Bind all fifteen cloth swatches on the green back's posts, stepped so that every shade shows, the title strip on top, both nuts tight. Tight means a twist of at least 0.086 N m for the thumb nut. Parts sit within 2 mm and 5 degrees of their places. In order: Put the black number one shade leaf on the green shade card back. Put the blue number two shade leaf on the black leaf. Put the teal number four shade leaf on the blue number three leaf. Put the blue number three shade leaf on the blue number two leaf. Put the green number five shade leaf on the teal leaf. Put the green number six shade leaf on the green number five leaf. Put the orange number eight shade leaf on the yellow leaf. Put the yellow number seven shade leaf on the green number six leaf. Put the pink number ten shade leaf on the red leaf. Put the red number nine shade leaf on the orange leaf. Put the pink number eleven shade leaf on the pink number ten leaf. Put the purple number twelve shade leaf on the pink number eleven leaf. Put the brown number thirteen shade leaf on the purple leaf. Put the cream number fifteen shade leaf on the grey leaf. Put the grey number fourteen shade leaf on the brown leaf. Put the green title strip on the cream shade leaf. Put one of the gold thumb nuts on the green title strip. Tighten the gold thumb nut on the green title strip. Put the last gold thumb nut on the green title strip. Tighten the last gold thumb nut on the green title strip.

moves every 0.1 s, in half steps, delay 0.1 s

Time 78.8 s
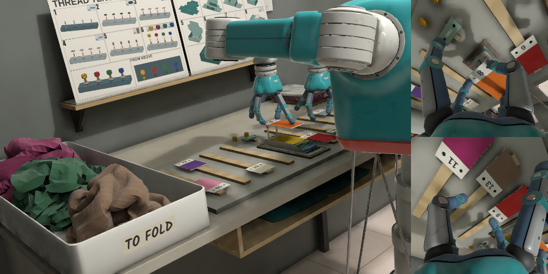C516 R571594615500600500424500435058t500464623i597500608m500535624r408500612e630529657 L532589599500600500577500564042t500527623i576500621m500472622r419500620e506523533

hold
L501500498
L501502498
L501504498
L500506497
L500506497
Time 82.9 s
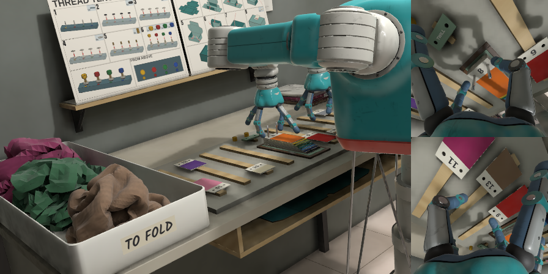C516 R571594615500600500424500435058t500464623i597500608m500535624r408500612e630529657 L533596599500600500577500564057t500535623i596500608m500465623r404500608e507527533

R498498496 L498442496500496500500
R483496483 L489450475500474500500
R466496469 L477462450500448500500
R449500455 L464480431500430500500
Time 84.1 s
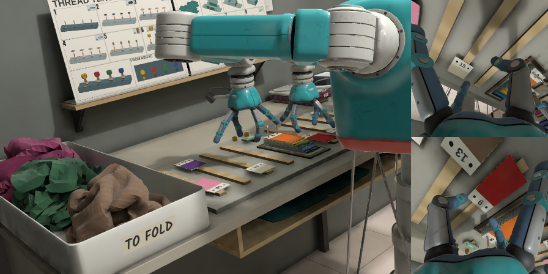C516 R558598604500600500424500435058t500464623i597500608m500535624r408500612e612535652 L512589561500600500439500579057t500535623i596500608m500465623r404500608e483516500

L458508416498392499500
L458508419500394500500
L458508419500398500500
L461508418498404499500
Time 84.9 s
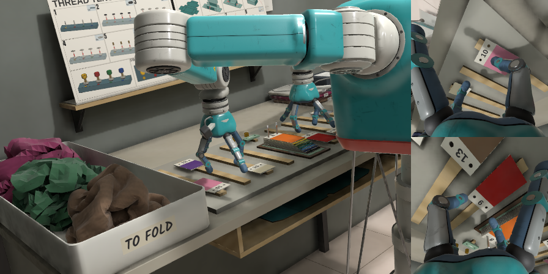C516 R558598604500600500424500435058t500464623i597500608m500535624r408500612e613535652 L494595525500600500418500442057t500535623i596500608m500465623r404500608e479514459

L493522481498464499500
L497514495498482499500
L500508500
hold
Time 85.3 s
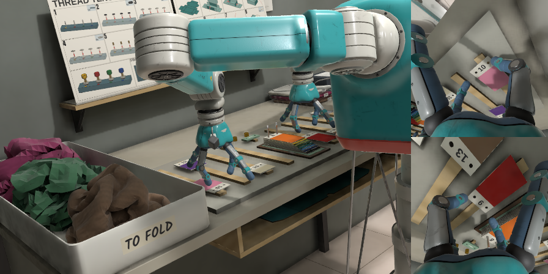C516 R558598604500600500424500435058t500464623i597500608m500535624r408500612e613535652 L492599523501600500430501429057t500535623i596500608m500465623r404500608e479516457

L501498498
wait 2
R501510498 L499508502
R501520498 L496520505
R501520498 L497520503
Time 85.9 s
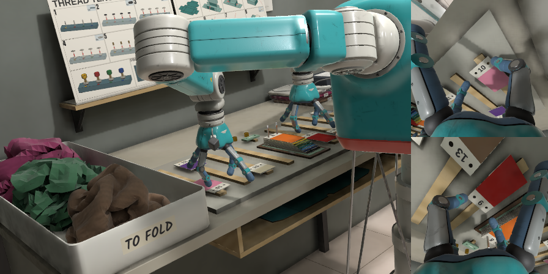C516 R558600604500600500424500435058t500464623i597500608m500535624r408500612e612536651 L492601523501600500429500429057t500535623i596500608m500465623r404500608e478518458

R500514500 L500514500
R501508498 L500506500500500503500
L502502501
hold
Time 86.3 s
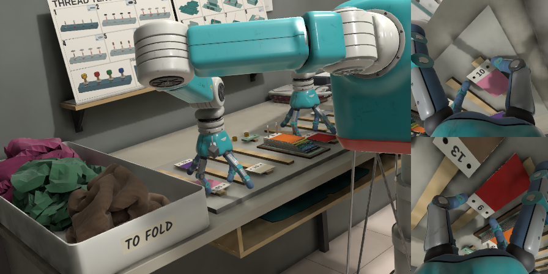C516 R558603604500600500424500435058t500464623i597500608m500535624r408500612e612538651 L492604523500600500429500429057t500535623i596500608m500465623r404500608e478519459

L501498498
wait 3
R502498501t500508500m500491499 Lt500491500m500508500
R503500500t500511500m500488499 L501498496t500498500m500503500
Rt500506500m500494499 Lt500493498i499500501m500510498r502500502
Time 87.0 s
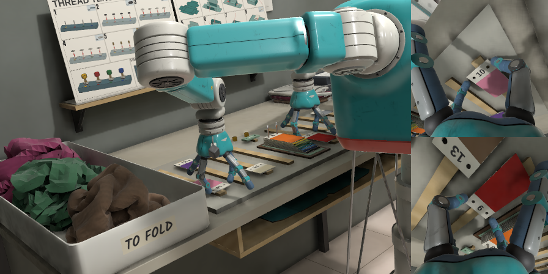C516 R558603604500600500424500435051t500468623i597500608m500532623r408500612e613538651 L492604523500600500429500429051t500531623i596500608m500467623r404500608e478519459

Rt500502499i499500501m500493498r497500497 Lt500497499i501500500m500503499r501500500
Rt500505498i497500503m500488497r499500499 Lt500492498i499500501m500509498r502500502
R502502501t500507498i495500504m500488497r501500500 L500500500t500492498i497500503m500510497r503500503
Rt500508498i495500504m500487496r501500501 Lt500495499i495500504m500508498r502500502
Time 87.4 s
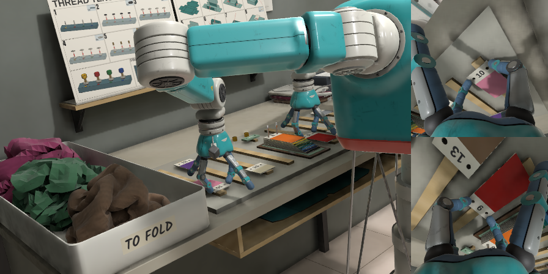C516 R558603604500600500424500435042t500472622i595500610m500527623r409500613e613538651 L492604523500600500429500429043t500527622i596500609m500471622r406500611e478519459

R502502501500500500500t500509497i495500504m500486495r501500501 Lt500496499i495500504m500508498r502500502
Rt500510497i495500504m500484495r501500500 Lt500495498i495500504m500510497r503500502
Rt500511496i495500504m500483494r501500501 Lt500494498i495500504m500511497r503500502
Rt500512496i495500504m500482493r502500501 Lt500493497i495500504m500512496r503500502
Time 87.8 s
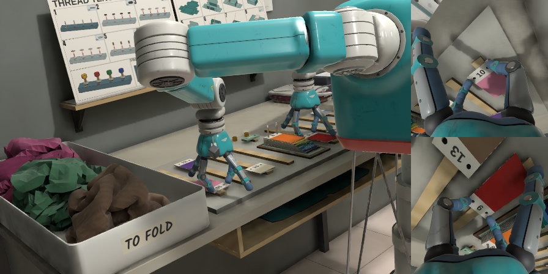C516 R558603604500600500424500435042t500472623i589500614m500527623r412500615e613538651 L492604523500600500429500429042t500527622i590500613m500471622r409500613e478519459

Rt500513495m500481492r505500503 Lt500492497i494500504m500514495r505500504
R502498501t500514495i498500501m500480492r504500503
R502480501r505500503 Lt500490496i496500502m500516494r505500504
R498456499 Lt500489496i495500503m500518494r501500501
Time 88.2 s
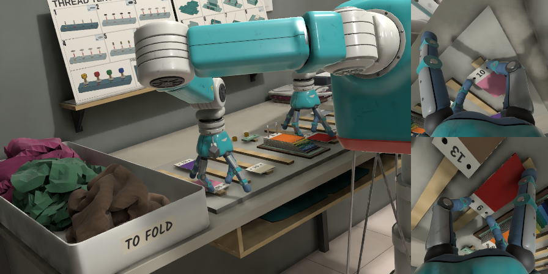C516 R558603604500600500424500435042t500472623i585500617m500527623r415500617e613538651 L492604523500600500429500429042t500527622i585500617m500471622r413500616e478519459

R490426497 Li495500503m500518493
R475412492i503500498r502500501 Li494500503r500500499
R445432485500498500500i503500498r503500501e450458479
R413460480
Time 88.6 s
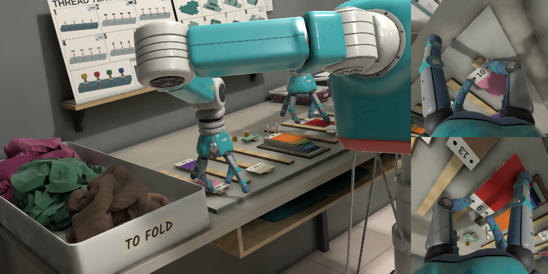C516 R554588603500600500424500435042t500472623i582500620m500527623r419500619e607528650 L492604523500600500429500429042t500527622i579500621m500471622r415500618e478519459

R401482478r503500501 Li498500501r499500499
R407494480r504500502
R436510486
R468520492
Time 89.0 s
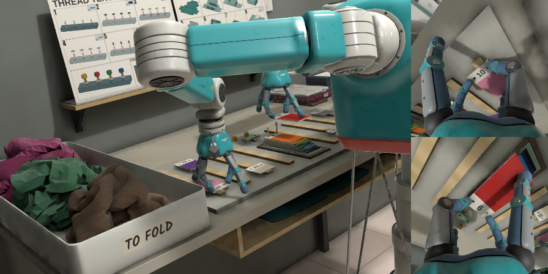C516 R536585599501600500424500435042t500472623i582500620m500527623r422500621e595528642 L492604523500600500429500429042t500527622i576500621m500471622r419500620e478519459

R491514498
hold
R501498498
hold
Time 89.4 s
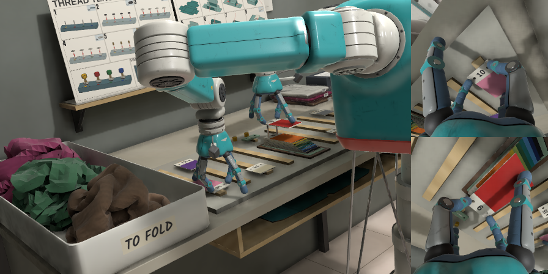C516 R532588598500600500424500435042t500472623i582500620m500527623r425500622e592529640 L492604523500600500429500429042t500527622i576500622m500471622r420500620e478519459

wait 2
R498498499
R498500499
hold
R501502498
R501504498
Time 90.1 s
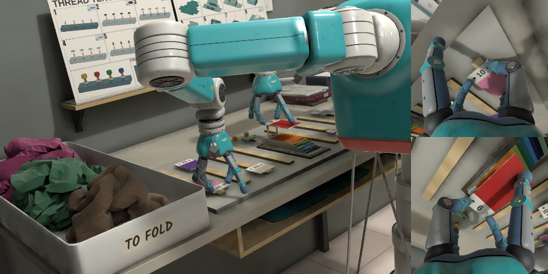C516 R532588598500600500424500435042t500472623i582500619m500527623r425500622e592530640 L492604523500600500429500429042t500527622i576500622m500471622r420500620e478519459

R500506497
R498506496
R501506498
R503504503
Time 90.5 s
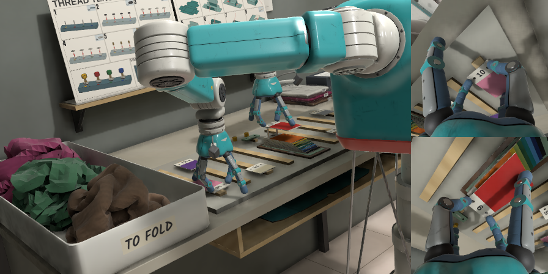C516 R532590598500600500424500435042t500472623i582500619m500527623r425500622e592531639 L492604523500600500429500429042t500527622i576500622m500471622r420500620e478519459

R502502504
R499502502
R498502499
R503500497
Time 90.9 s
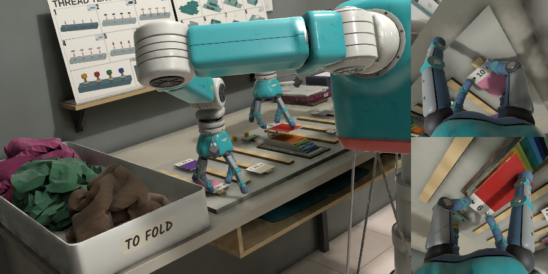C516 R532591598500600500424500435042t500472623i582500619m500527623r425500622e592531640 L492604523500600500429500429042t500527622i576500622m500471622r420500620e478519459

R505500497
R501502498 L501500498
hold
hold
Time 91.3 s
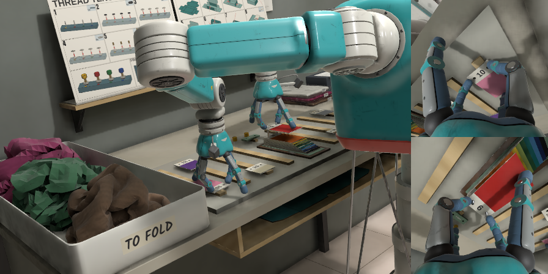C516 R532592598500600500424500435042t500472623i582500619m500527623r425500622e592532640 L492604523500600500429500429042t500527622i576500622m500471622r420500620e478519459

hold
R501510498
R500522500
R500524500
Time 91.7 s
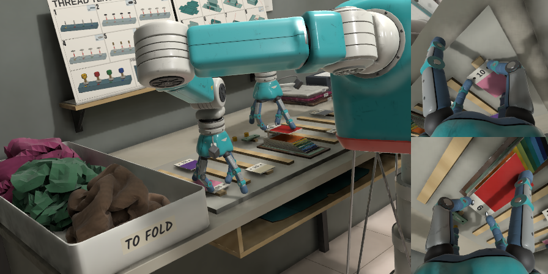C516 R532594598500600500424500435042t500472623i583500619m500527623r425500622e592533639 L492604523500600500429500429042t500527622i576500622m500471622r420500620e478519459

R501520498
R501510498
hold
hold
